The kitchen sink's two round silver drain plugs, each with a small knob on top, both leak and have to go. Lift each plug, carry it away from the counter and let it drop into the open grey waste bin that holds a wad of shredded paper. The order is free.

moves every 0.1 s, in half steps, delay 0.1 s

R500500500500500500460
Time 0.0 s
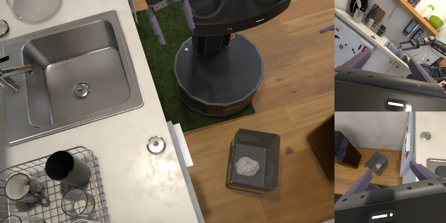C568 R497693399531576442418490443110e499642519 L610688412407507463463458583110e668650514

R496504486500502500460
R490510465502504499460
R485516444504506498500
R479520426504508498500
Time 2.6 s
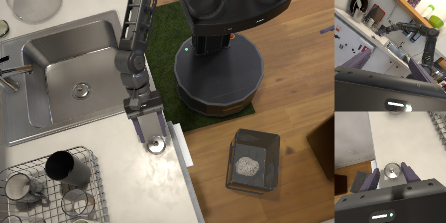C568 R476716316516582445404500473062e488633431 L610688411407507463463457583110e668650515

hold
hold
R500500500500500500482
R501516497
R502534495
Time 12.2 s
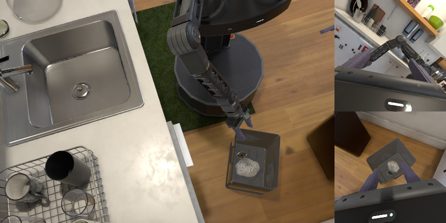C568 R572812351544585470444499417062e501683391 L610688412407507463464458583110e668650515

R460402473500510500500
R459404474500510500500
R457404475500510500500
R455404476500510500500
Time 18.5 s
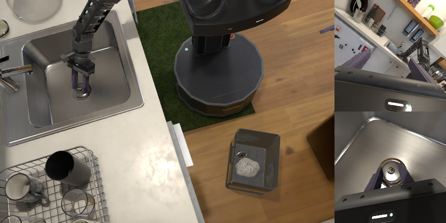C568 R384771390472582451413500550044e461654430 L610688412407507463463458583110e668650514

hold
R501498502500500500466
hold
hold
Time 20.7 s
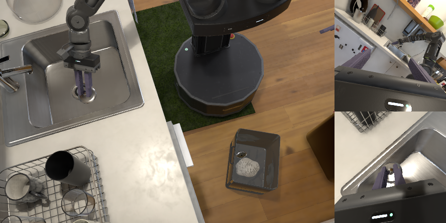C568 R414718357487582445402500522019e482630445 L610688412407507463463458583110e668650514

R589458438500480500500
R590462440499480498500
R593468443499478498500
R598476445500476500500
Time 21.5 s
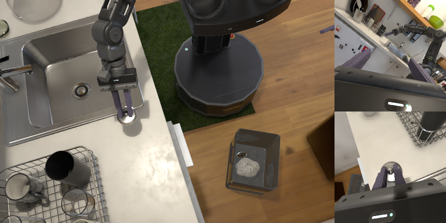C568 R457706331506583444401500489019e487628444 L610688412407507463463458583110e668650514

R608506463500478500500
R608514467499476498500
R607522472497476499500
R607528476498478501500
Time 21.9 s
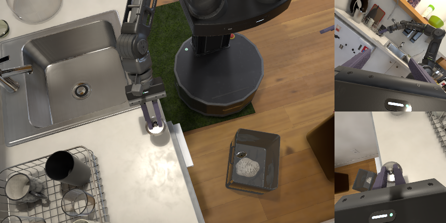C568 R481708323516583446404500471019e490628439 L610688411407507463463458583110e668650515

R607534481500480500500
R605540486499480498500
R605544490499480498500
R600548494500480500500
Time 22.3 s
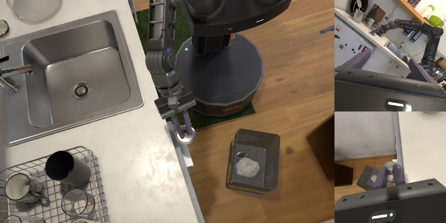C568 R505717318525582449410500456019e495630432 L610688411407507463463458583110e668650515

R600554499500480500500
R597560502499480498500
R593562504499482498500
R588566508498484501500
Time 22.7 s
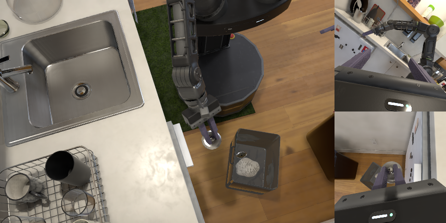C568 R527730318532583454418500443019e500633425 L610688411408507463463458583110e668650515

R588570513498484501500
R585572516499482498500
R581574517499484498500
R578576519500484500500
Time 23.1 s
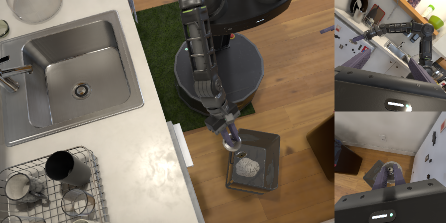C568 R550748320539582459427500432019e506641414 L610688411408507463463458583110e668650515

R577578522500484500500
R573580523499486498500
R569582525499486498500
R568584527500486500500
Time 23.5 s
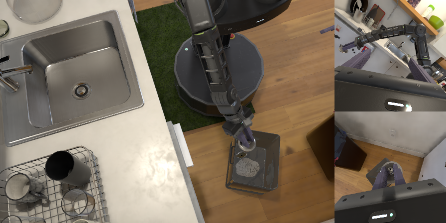C568 R565764325543583463434500424019e509648406 L610688411408507463463458583110e668650515

R566586528498486501500
R563586530497486499500
R561586531499486498500
R560586533500488500500
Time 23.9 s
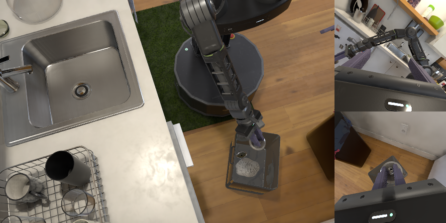C568 R580784331547582468443500418019e512662397 L610688411408507463463458583110e668650515

R560588533500488500500
R558588534499486498500
R556590535499486498500
R554590536497488499500
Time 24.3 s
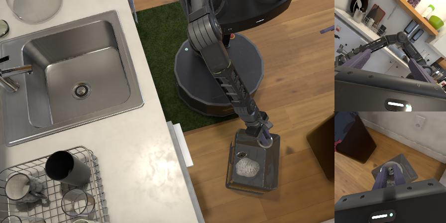C568 R593804339550583473452501412019e518679391 L610688411408507463463458583110e668650515

R553590538498488501500
R553590538500488500500
R553590538499488498500
R551590539497488499500
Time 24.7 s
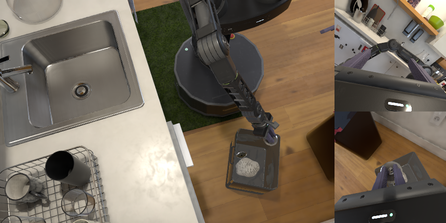C568 R607827348553582479462501408019e528704391 L610688412408507463463458583110e668650515

R550588540498488501500
R548580536500488500500
R539568529500490500500
R529550522497494499500
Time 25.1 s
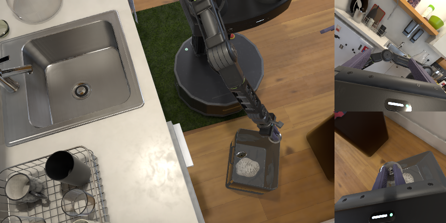C568 R618846356554583484470501404019e539723398 L610688412407507463463457583110e668650515

R520534516497496499500
R509516507
R501504502
hold
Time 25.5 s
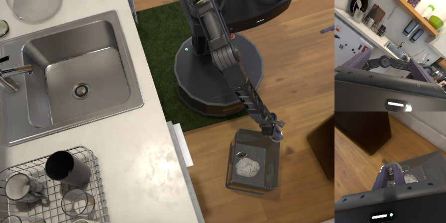C568 R621850358554582484472500404019e542728401 L610688412407507463463458583110e668650515

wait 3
R497498499
hold
R499498498
hold
hold
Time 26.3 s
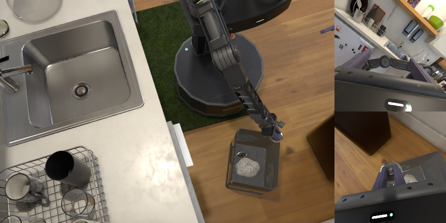C568 R621850358554582484472500404019e542728401 L610688412407507463463458583110e668650515

hold
R498500501500500500514
R498500501500500500513
R498498501
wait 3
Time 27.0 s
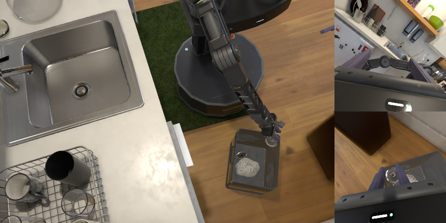C568 R621850358554582484472500404032e542728401 L610688412407507463463458583110e668650515

R498488501500500500538
R495468504
R491446510
R488428512
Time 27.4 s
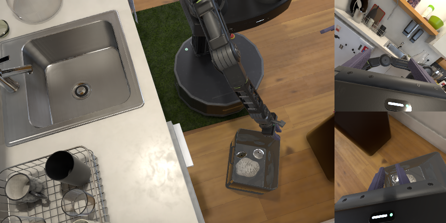C568 R620846358554582484472500404032e539721397 L610688412407507463464457583110e668650515

R488416514
R487408514
R487410514
R488418514
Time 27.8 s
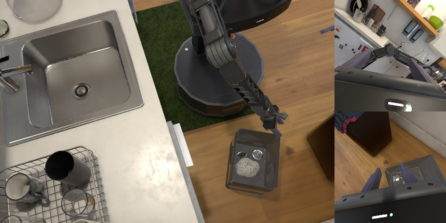C568 R618829360554582484472499404058e534706392 L610688412407507463464457583110e668650515

R490434513
R493452509
R496472506
R497488503
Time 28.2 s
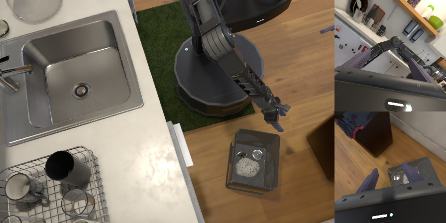C568 R616814363554582484472500404070e530691391 L610688412407507463464458583110e668650515

hold
hold
hold
hold
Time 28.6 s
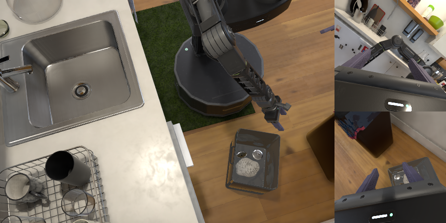C568 R616813363554582484472500404070e530689391 L610688412407507463463458583110e668650515

hold
hold
hold
hold
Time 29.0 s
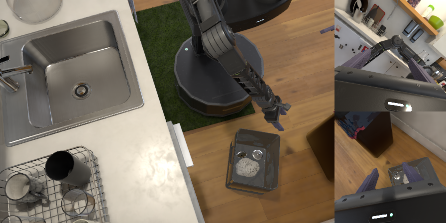C568 R616813363554583484472500404070e530689391 L610688412407507463463458583110e668650515

hold
hold
hold
hold
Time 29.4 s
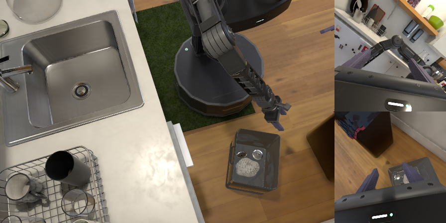C568 R616813363554582484472500404070e530689391 L610688412407507463463458583110e668650515

done
